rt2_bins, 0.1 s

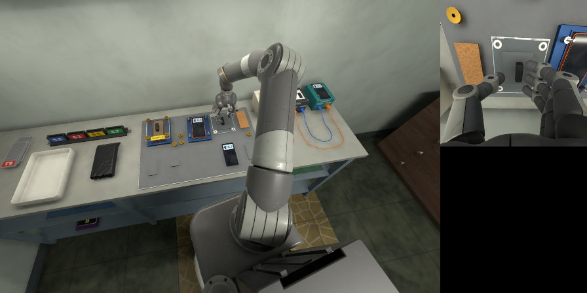R 680 -164 83, 0 2 -100, 20 98 2, 39, tips 0 -30 175, 30 31 178, 0 32 178, -30 32 178. Camera 5 131 894, 50 -20 -84, -36 -93 0

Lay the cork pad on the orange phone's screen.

0 126 111 128 128 128 128 180 128 128 128 128 128 128 128 128 128 128 128 128
